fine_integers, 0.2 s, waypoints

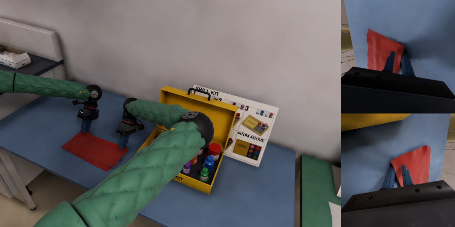R 755 -3 782, -50 2 -87, -87 3 50, 20. L 762 234 781, -50 1 -87, 87 -2 -50, 20. Base. Camera 84 -507 1634, 74 29 -61, 40 -91 6
75524,-302,78219,18983,-19646,-5222,2022,76215,23427,78064,-19520,-18998,5041,2022,0,0,0

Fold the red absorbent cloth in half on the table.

76180,-289,79884,20022,-20001,-4071,4422,77284,23304,79701,-20601,-19325,4015,4424,-11,-3,-3
